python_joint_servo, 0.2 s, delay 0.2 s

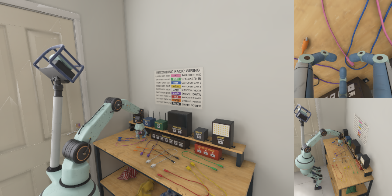R joints -11 40 70 -2 60 -7, 582 115 42, 0 0 -100, 95 32 0, 34, tips 0 -25 133, 21 12 133, -21 12 133. Torso joints 233. Base. Camera -336 -857 628, 72 67 -15, 68 -73 -5
arm.servo_j([-0.191, 0.695, 1.228, -0.039, 1.055, -0.121])
arm.gripper.move(0.034)
arm.move_thumb(0.000, -0.025, 0.133)
arm.move_index(0.021, 0.012, 0.133)
arm.move_middle(-0.021, 0.012, 0.133)
torso.move(0.233)
base.move(0.000, 0.000, 0.000)

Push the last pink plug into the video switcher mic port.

arm.servo_j([-0.195, 0.694, 1.339, -0.043, 0.944, -0.112])
arm.gripper.move(0.029)
arm.move_thumb(0.000, -0.024, 0.133)
arm.move_index(0.020, 0.011, 0.133)
arm.move_middle(-0.020, 0.012, 0.133)
